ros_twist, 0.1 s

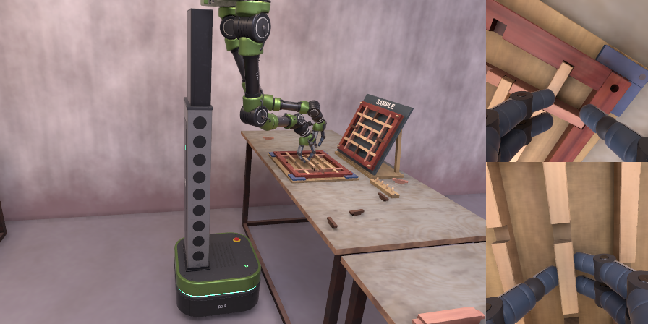R 489 -15 34, 6 -1 -100, -100 0 -6, 9, tips 0 -13 145, 12 12 146, -12 12 146. L 618 130 74, 0 0 -100, 91 41 0, 22, tips 0 20 145, 12 -19 147, -12 -19 147. Base. Camera -296 -1723 677, 23 91 -34, 97 -22 5

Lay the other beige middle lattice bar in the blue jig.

right_twist: {linear: {x: 0.000, y: 0.004, z: -0.006}, angular: {x: 0.08, y: 0.03, z: 0.00}}
right_gripper: {position: 0.000}
right_thumb: {thumb_x: 0.000, thumb_y: 0.000, thumb_z: 0.000}
right_index: {index_x: 0.000, index_y: 0.000, index_z: 0.000}
right_middle: {middle_x: 0.000, middle_y: 0.000, middle_z: 0.000}
left_twist: {linear: {x: 0.000, y: 0.000, z: 0.000}, angular: {x: 0.00, y: 0.00, z: 0.00}}
left_gripper: {position: 0.022}
left_thumb: {thumb_x: 0.000, thumb_y: 0.000, thumb_z: 0.000}
left_index: {index_x: 0.000, index_y: 0.000, index_z: 0.000}
left_middle: {middle_x: 0.000, middle_y: 0.000, middle_z: 0.000}
cmd_vel: {linear: {x: 0.000, y: 0.000}, angular: {z: 0.00}}
